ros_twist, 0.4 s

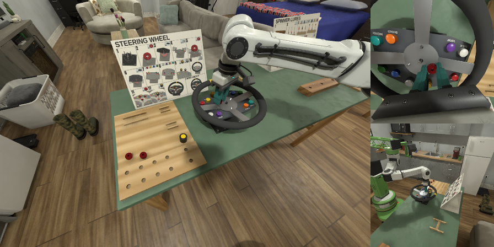R 821 -116 111, 0 0 -100, -30 95 0, 23. Base. Camera 512 166 444, 58 -24 -78, -39 -92 0

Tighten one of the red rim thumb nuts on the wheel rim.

twist: {linear: {x: 0.000, y: 0.000, z: 0.002}, angular: {x: 0.00, y: 0.00, z: -0.24}}
gripper: {position: 0.038}
cmd_vel: {linear: {x: 0.000, y: 0.000}, angular: {z: 0.000}}
